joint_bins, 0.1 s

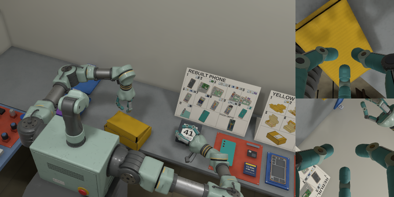R joints -4 84 -21 106 -12 49 48, 435 -322 988, 49 86 -13, 0 15 99, 37, tips 0 -27 146, 23 13 146, -23 13 147. L joints 87 12 -80 92 -135 122 25, 487 -7 980, 0 -2 -100, 97 -22 1, 22, tips 0 20 146, 17 -10 146, -16 -9 146. Torso joints 360. Base. Camera -528 -425 2151, 68 20 -71, 34 -94 6

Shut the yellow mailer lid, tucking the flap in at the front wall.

119 139 120 130 160 135 102 51 128 128 128 128 128 128 128 128 128 128 128 128 128 128 128 129 10 128 127 128 127 128 128 129 128 128 128 128 128 128
